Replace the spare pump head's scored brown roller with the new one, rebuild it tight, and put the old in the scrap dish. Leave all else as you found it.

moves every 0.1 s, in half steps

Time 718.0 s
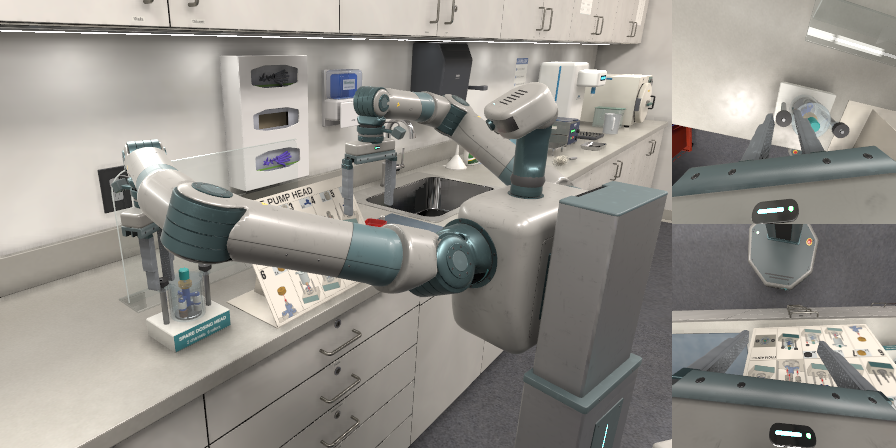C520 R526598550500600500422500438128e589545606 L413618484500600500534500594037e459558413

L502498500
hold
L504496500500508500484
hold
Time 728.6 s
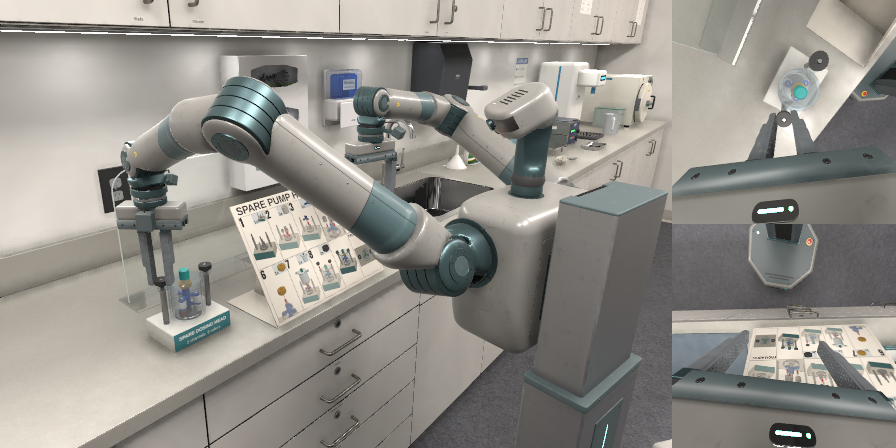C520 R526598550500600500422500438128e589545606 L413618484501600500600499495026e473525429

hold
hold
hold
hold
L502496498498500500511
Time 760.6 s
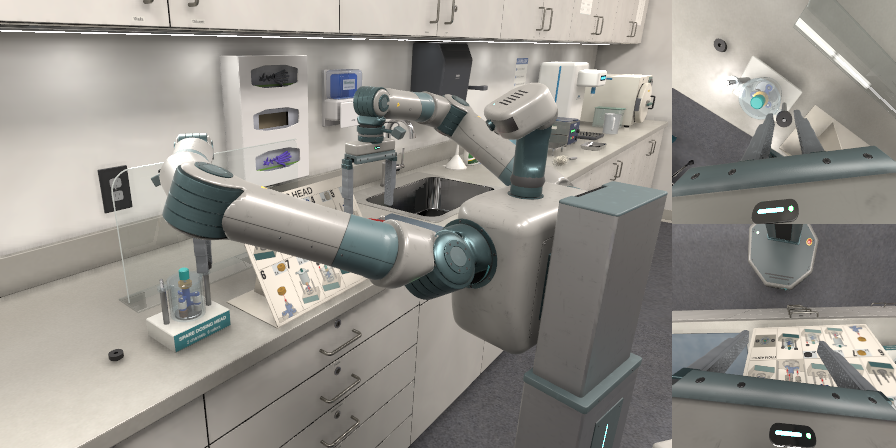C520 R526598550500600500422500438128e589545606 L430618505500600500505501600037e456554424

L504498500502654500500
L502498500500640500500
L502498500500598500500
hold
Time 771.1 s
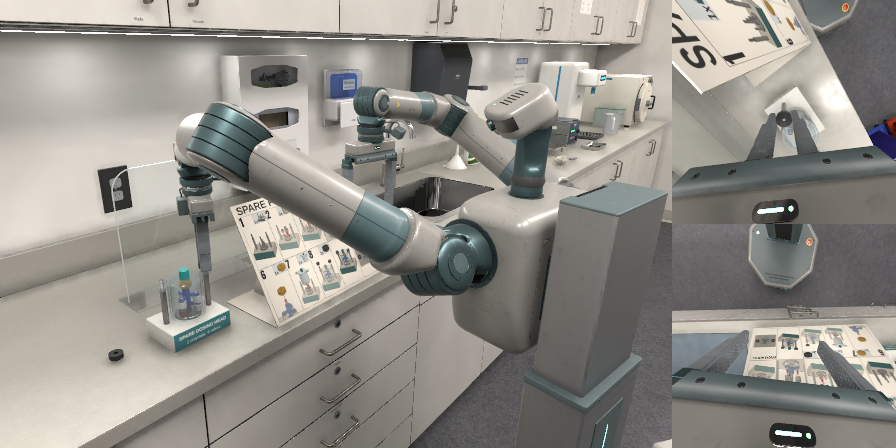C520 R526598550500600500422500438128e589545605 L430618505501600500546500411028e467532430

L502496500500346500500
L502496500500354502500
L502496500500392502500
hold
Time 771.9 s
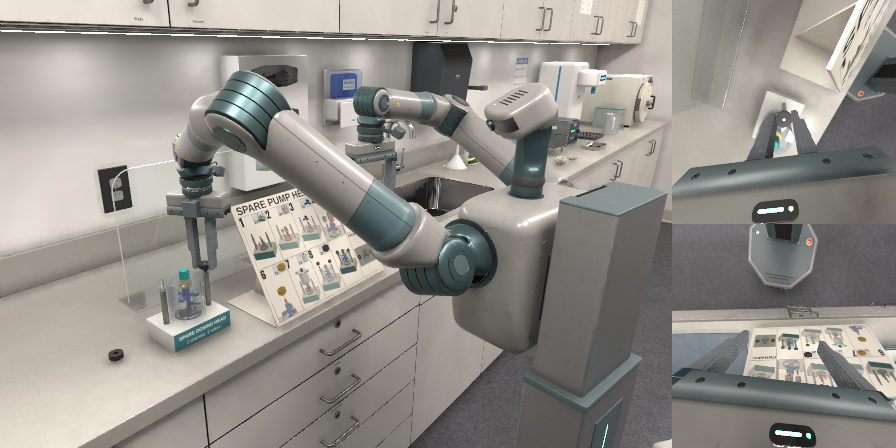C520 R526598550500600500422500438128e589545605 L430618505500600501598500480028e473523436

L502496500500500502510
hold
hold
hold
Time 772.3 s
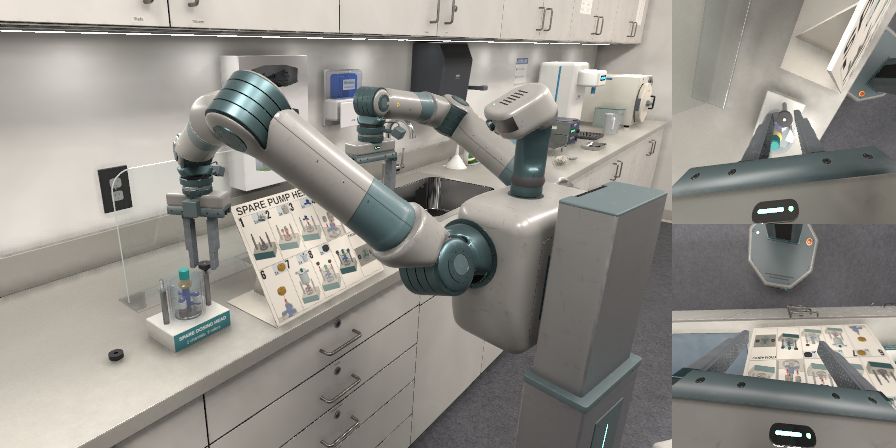C520 R526598550500600500422500438128e589545605 L430618505500600501598500480038e473523436

L504498498500508500500
L504498498500548500500e469542479
L504498498500592500500
L502498498500628500500
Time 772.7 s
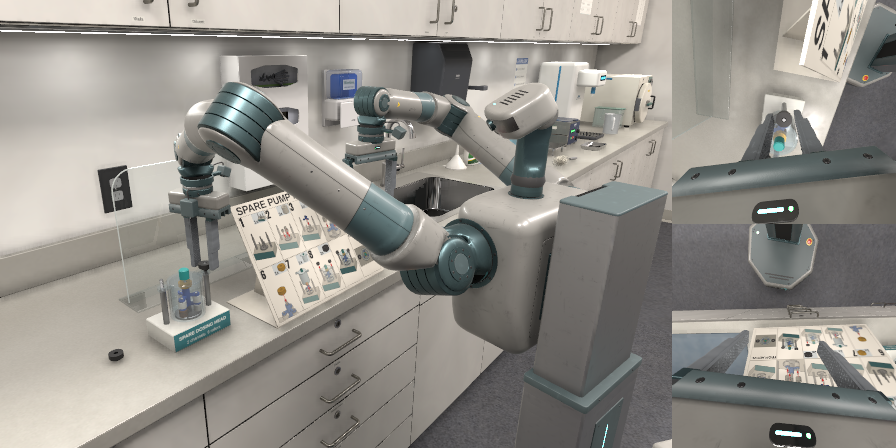C520 R526598550500600500422500438128e589545605 L430618505500600501589500454038e470527433

L502498498500644500500
L502498500500650500500
L504496500500652500500
L504498500498654500500
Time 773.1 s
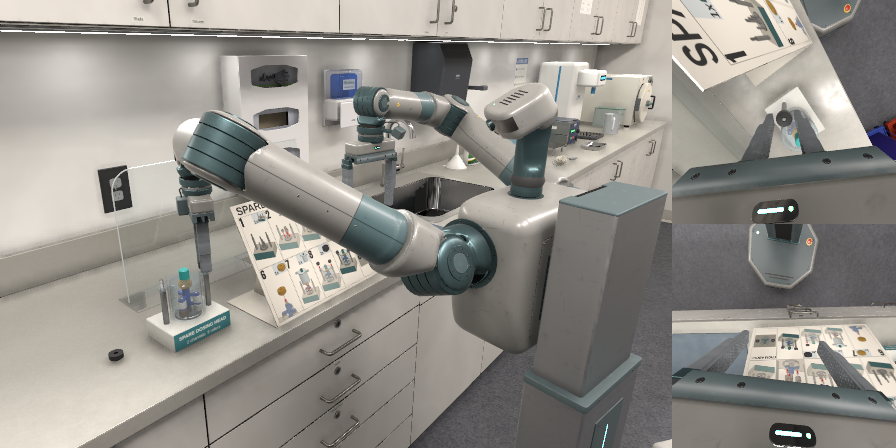C520 R526598550500600500422500438128e589545606 L430618505500600501528500404038e465536428

L504498498500654500500
L504498498500654500500
L504498500500654500500
L504498500500654500500
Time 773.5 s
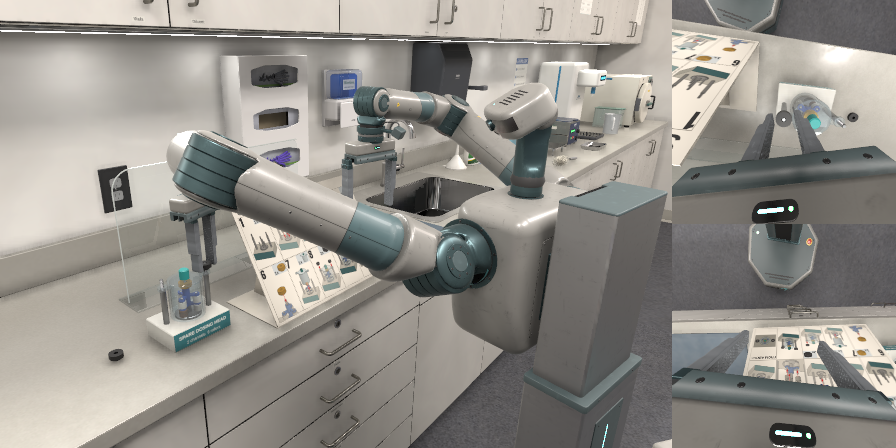C520 R526598550500600500422500438128e589545606 L430618505501600500457501410038e461542426

L502498500500652500500
L502498500500648500500
L502496498500644500500
L502496498500646500500
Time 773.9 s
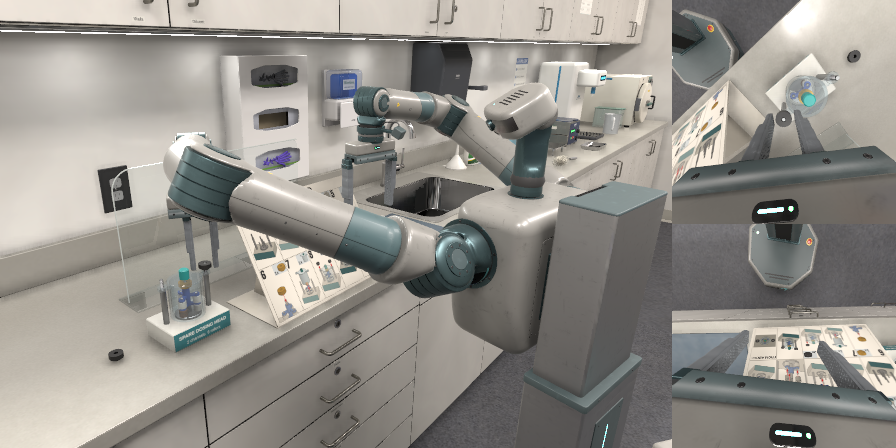C520 R526598550500600500422500438128e589545606 L430618505501600500402500479038e459547425

L504496498500648500500
L504498500500652500500
L504498500500652500500
L504498500502654500500
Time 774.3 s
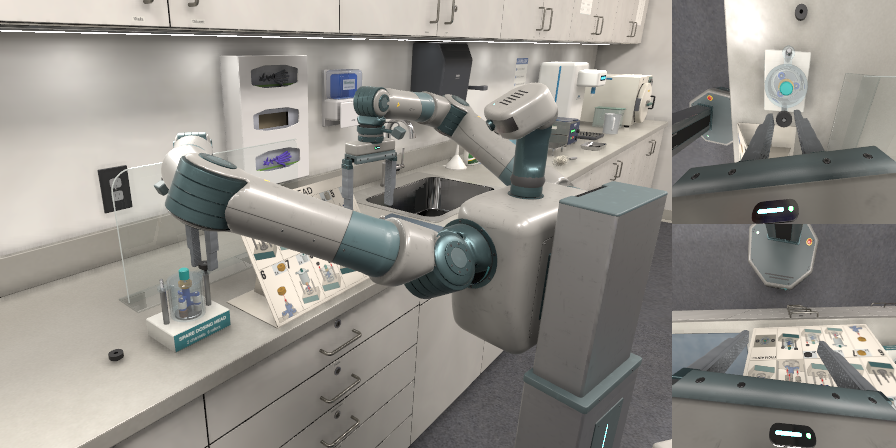C520 R526598550500600500422500438128e589545606 L430618505500600499412501548038e458550425

L504498500502654500500
L502498500502654500500
L502498500500654502500
L502498500500652500500e490522502
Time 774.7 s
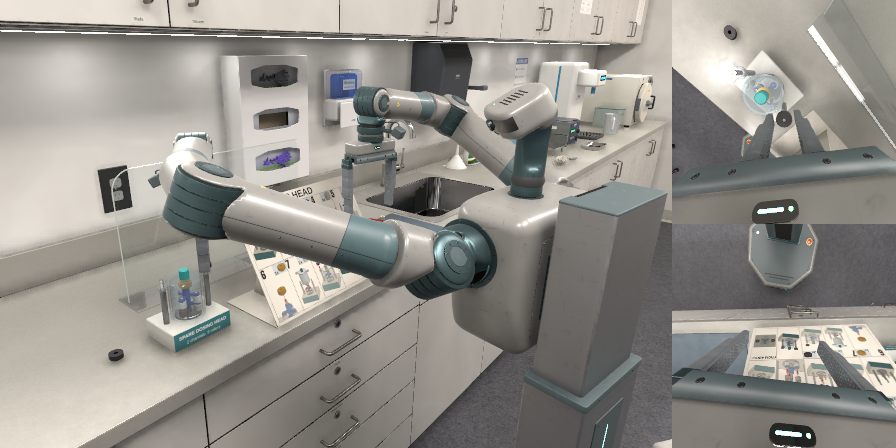C520 R526598550500600500422500438128e589545606 L430618505500600500487500599038e457553424

L504498500500654500500
L504498500500654500500
L504498500502650500500
L504496500502616500500
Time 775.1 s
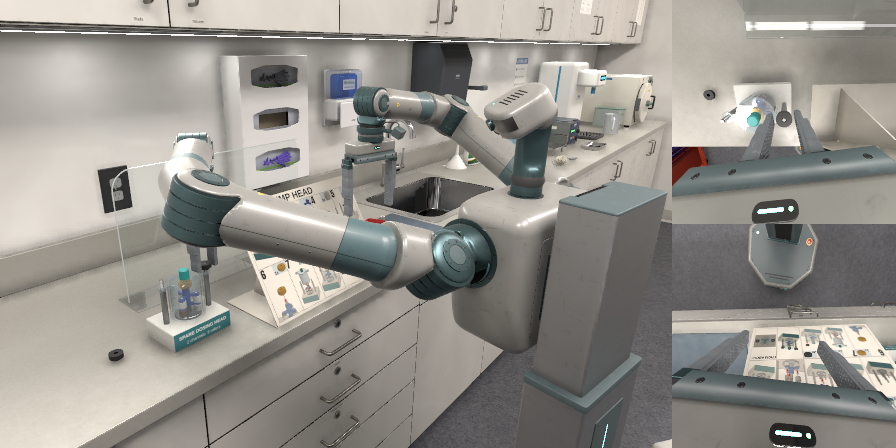C520 R526598550500600500422500438128e589545606 L430618505500600500556500583038e455556424

L504496500500570500500
L504496500500532500500
L502498500500510500484
hold
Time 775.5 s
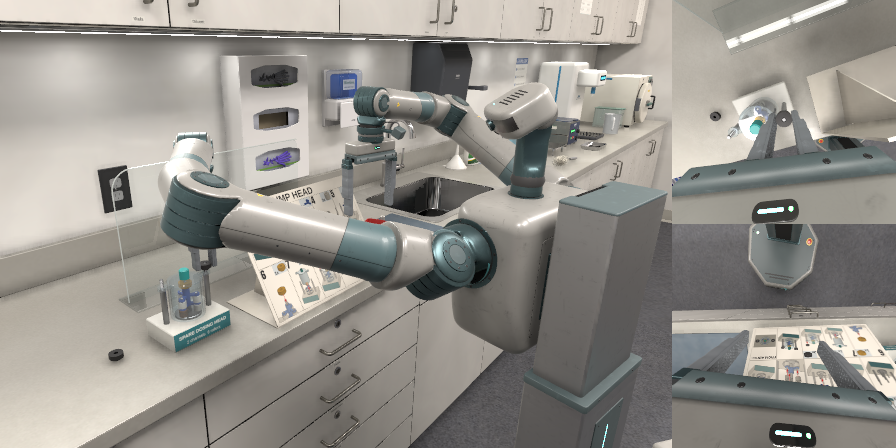C520 R526598550500600500422500438128e589545606 L430618505500600500578500562028e455557424

hold
hold
L504498498500496500500
L504498498500462500490e498502504
L504498498500418500500
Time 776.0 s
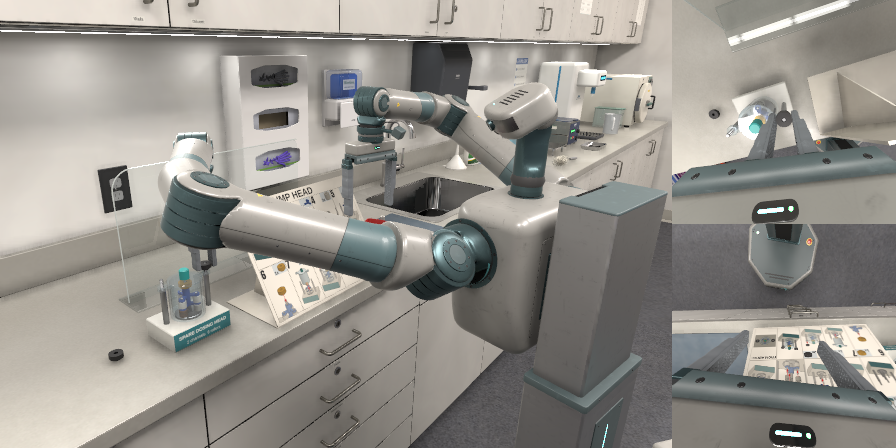C520 R526598550500600500422500438128e589545606 L430618505500600500573500569028e455557424

L504498498500378500500
L504498500500358500500
L504498500500350500500e504484508
L504498500500348500500
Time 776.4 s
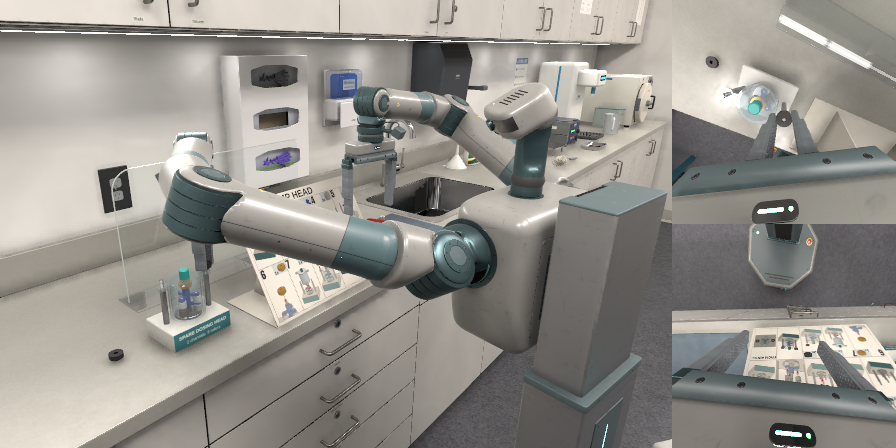C520 R526598550500600500422500438128e589545606 L430618505500600500507500600028e456555424

L504498500498346500500
L504498500498346500500
L504498500498346500500e506480508
L504498498498346500500
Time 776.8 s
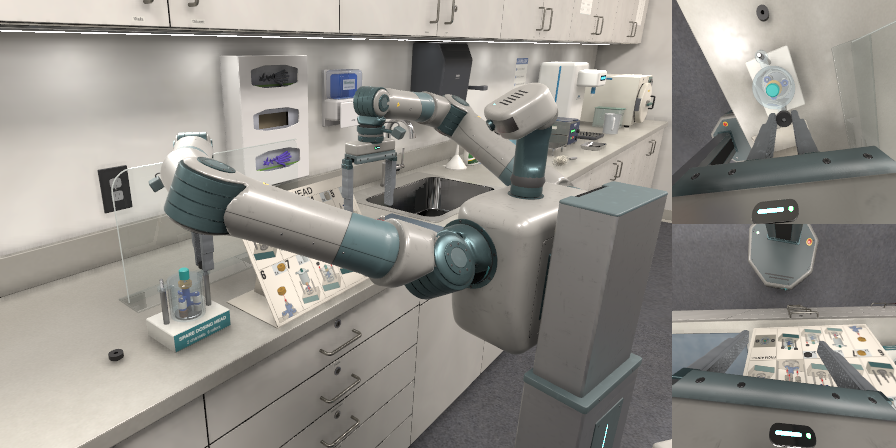C520 R526598550500600500422500438128e589545605 L430618505500600500431500572028e457551424

L504498498500346500500
L504498498500346500500
L502498500498346500500
L502498500498346500500
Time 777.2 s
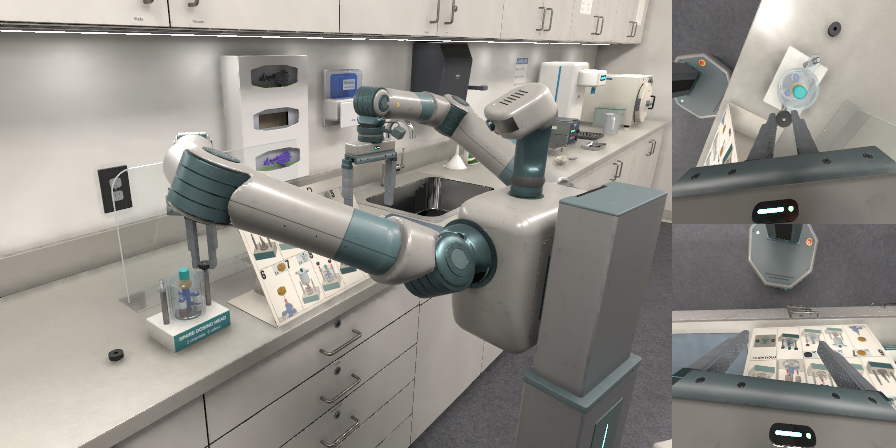C520 R526598550500600500422500438128e589545606 L430618505500600500400500508028e459548425

L502498500498346500500e510472514
L502498500500346500500
L502498500500346500500
L502498500500346500500
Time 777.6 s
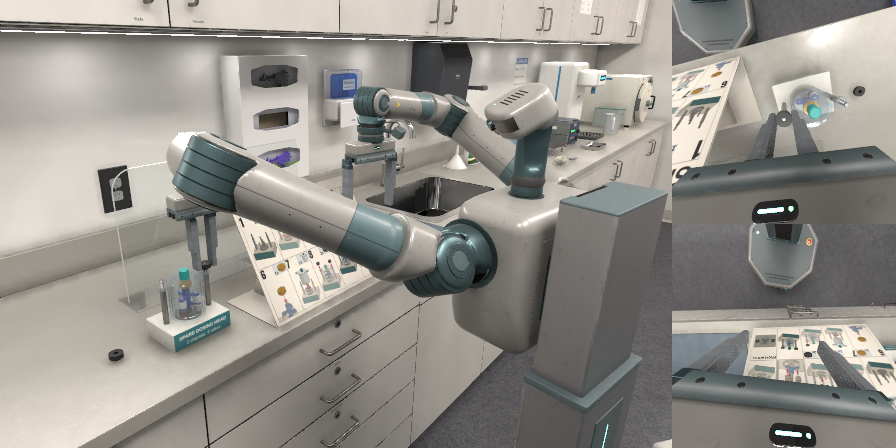C520 R526598550500600500422500438128e589545606 L430618505500600500435500424028e461543426

L502498500500346500500
L502498500500346500500
L502496500500346500500
L502496500500346500500
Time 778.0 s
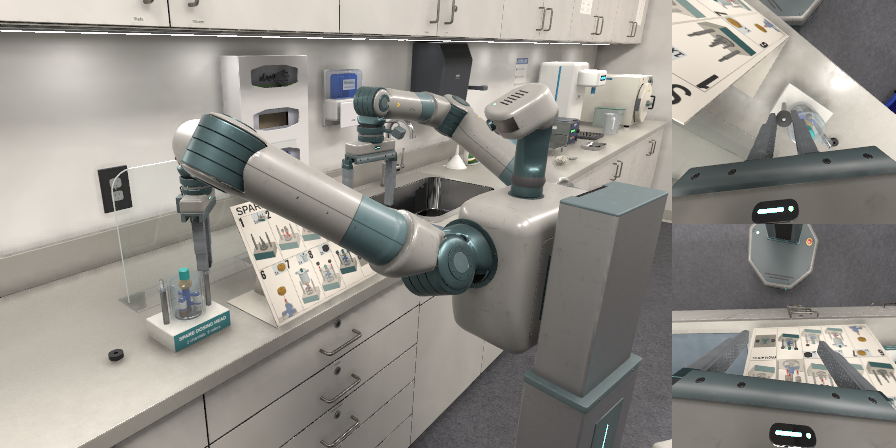C520 R526598550500600500422500438128e589545606 L430618505500600500512500401028e464536428

L502496500500346500500
L502496500500346500500
L502496500500346500500
L502496500500350500500
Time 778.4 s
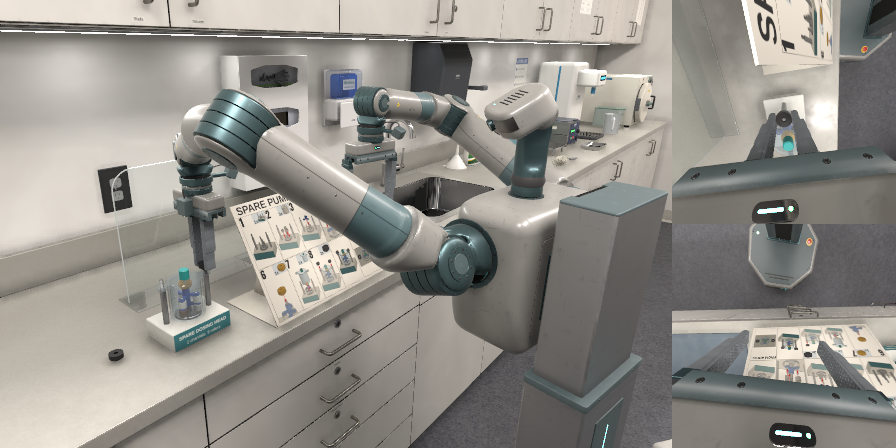C520 R526598550500600500422500438128e589545605 L430618505500600501582500442028e469529432

L502496498500384500500
L502496498500430500500
hold
hold
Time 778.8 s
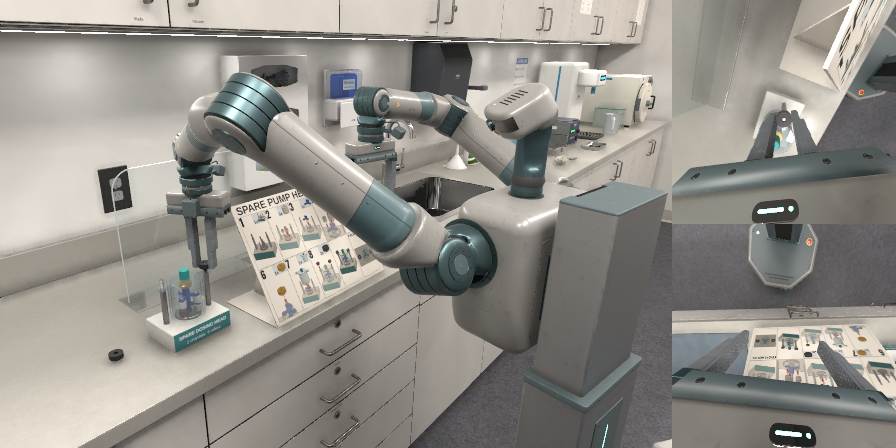C520 R526598550500600500422500438128e589545605 L430618505500600501598500479028e472524435

hold
L502496500498498500500
hold
hold
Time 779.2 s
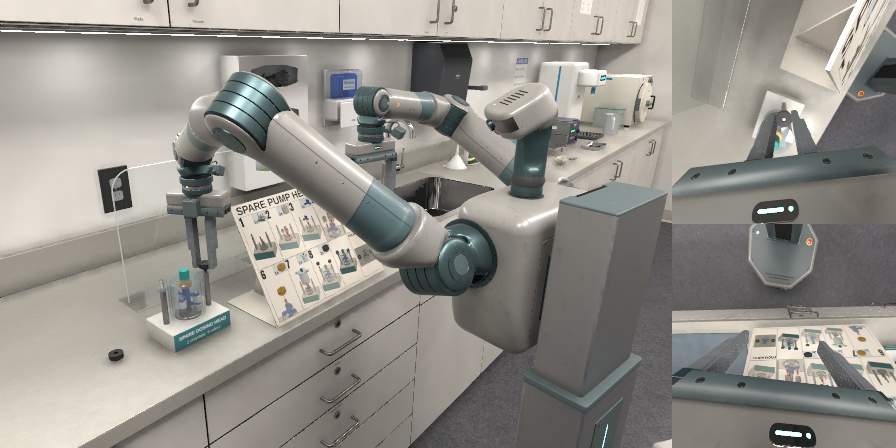C520 R526598550500600500422500438128e589545605 L430618505500600501598500480028e472523435

L502496500500500500510
hold
L502498498500504500500
L504498498500538500500e471538481
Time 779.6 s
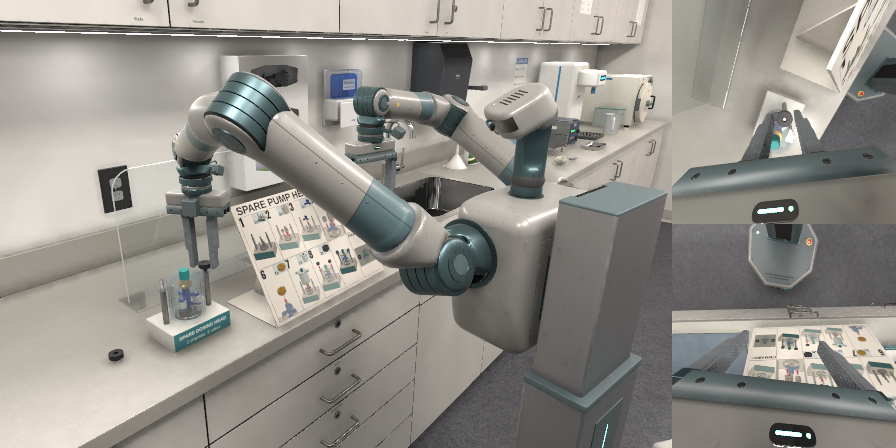C520 R526598550500600500422500438128e589545605 L430618505500600501598500479038e472523435

L504498498500584500500
L504498500500622500500
L502498498500642500500
L502498500500650500500
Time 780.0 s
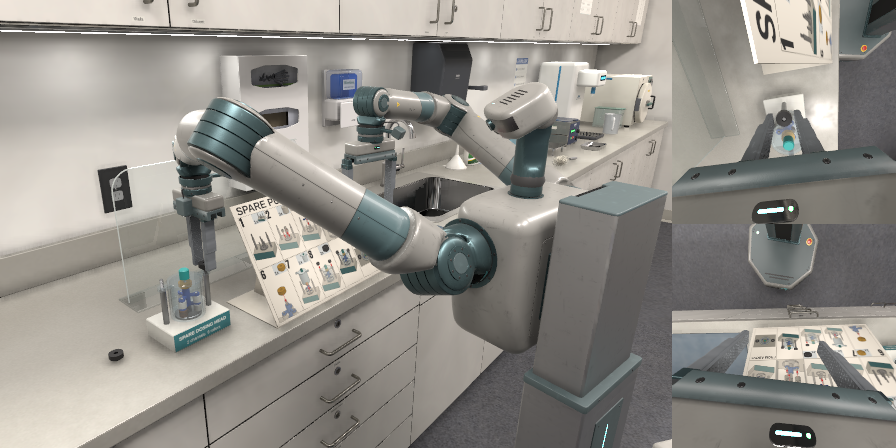C520 R526598550500600500422500438128e589545606 L430618505501600500567500426038e467531430

L504498500500652500500
L504498500500654500500
L504498500500654500500
L504498498500654500500
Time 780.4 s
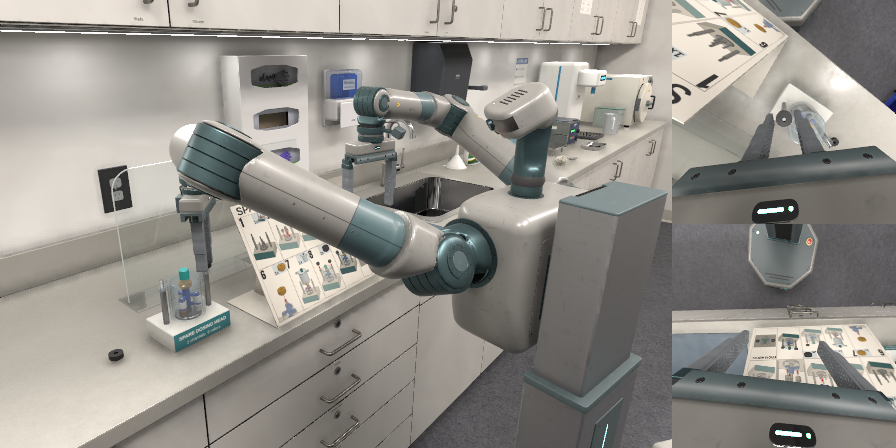C520 R526598550500600500422500438128e589545606 L430618505501600500501500400038e463539427

L504498498500654500500
L504498498500654500500
L502496500500652500500
L502498500500650500500
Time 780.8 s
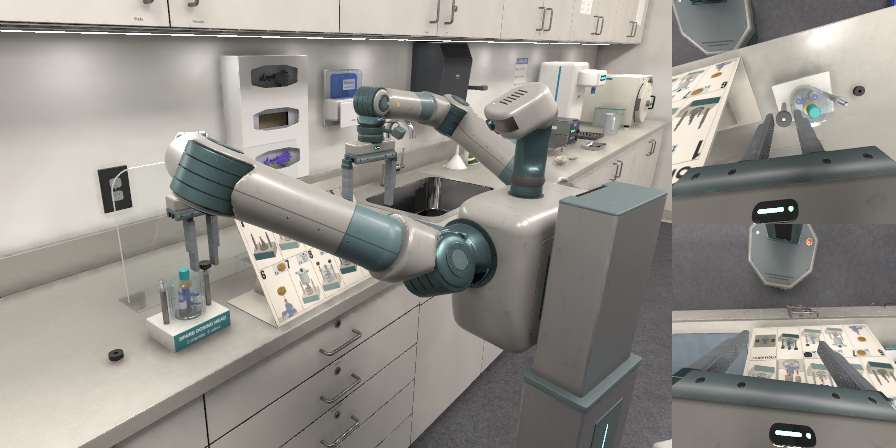C520 R526598550500600500422500438128e589545606 L430618505501600499420500440038e460544425

L502498500500646500500
L504498500500646500500
L504498500500648500500
L504496500502650500500
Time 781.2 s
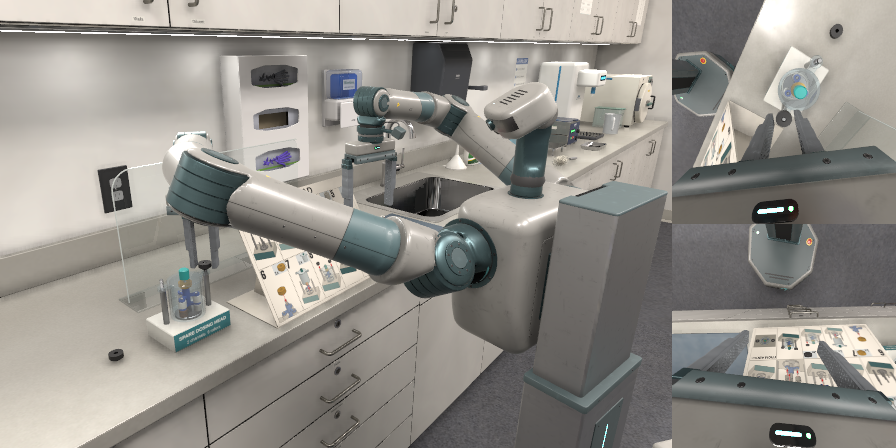C520 R526598550500600500422500438128e589545606 L430618505500600499401500515038e458548425

L502498498500652500500
L502498498500652500500
L504498500500654500500
L504498500500654500500
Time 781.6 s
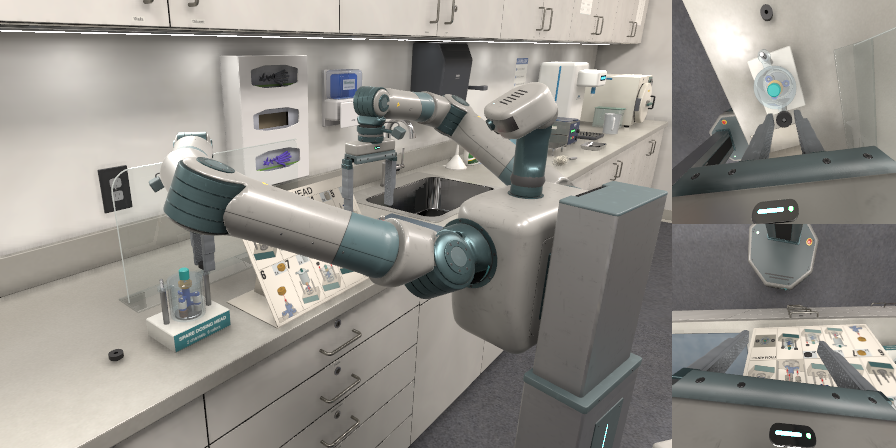C520 R526598550500600500422500438128e589545606 L430618505500600499436500577038e457551424

L504496500502654500500e490526500
L502496500502654500500
L504498500500654500500
L502498500500654500500
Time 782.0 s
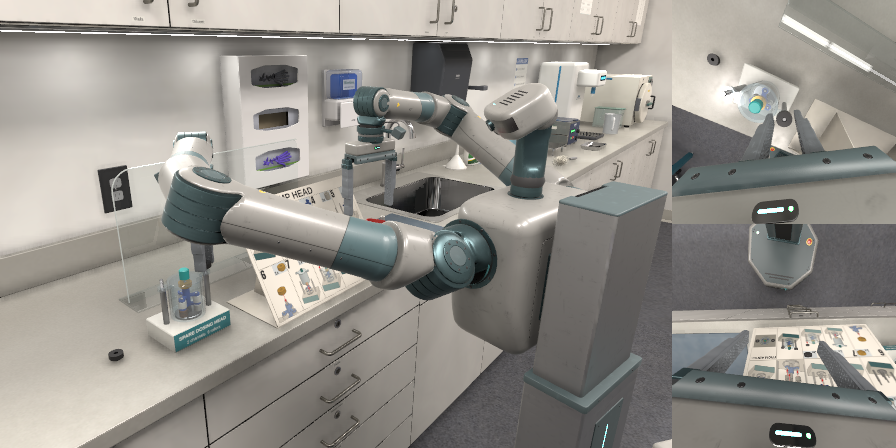C520 R526598550500600500422500438128e589545606 L430618505500600500524500597038e456555424

L504498500500652500500
L504498500500624500500
L504496500502580500500e494514502
hold
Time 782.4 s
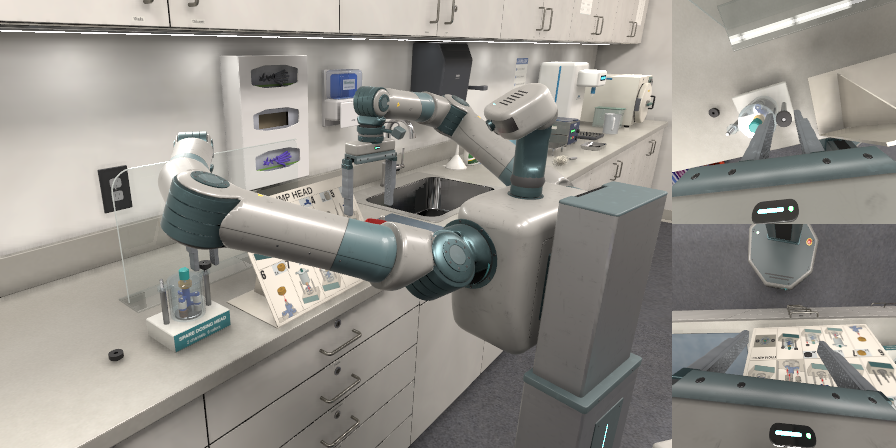C520 R526598550500600500422500438128e589545606 L430618505500600500577500564038e455557424

L502498498500512500484
hold
L502498500500500500500
hold
hold
